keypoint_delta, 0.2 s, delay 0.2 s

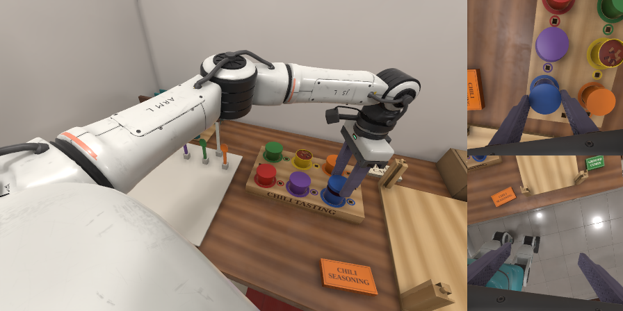R 340 139 -84, 0 100 0, 74 0 -68, 128. L 288 419 354, 0 100 0, 6 0 100, 59. Base. Head 43 42. Camera 526, 0 67 74, 100 0 0

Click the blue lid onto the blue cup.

L499513500500500490501500510 B500500500
